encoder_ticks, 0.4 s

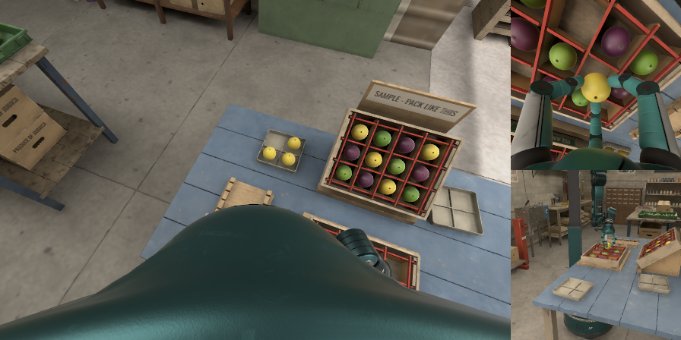R joints 66 -10 133 -27 -92 -143, 139 -260 97, 0 0 -100, 37 93 0, 42, tips 0 -29 151, 26 15 151, -25 15 151. Torso joints 773. Base. Camera 94 -1 799, 47 -1 -88, -1 -100 0
2802,1933,3561,1738,997,418,42,0,-29,151,26,15,151,-25,15,151,773,0,0,2048

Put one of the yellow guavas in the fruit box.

2800,1911,3513,1735,1061,452,27,0,-15,146,7,4,143,-7,4,143,773,0,0,2048
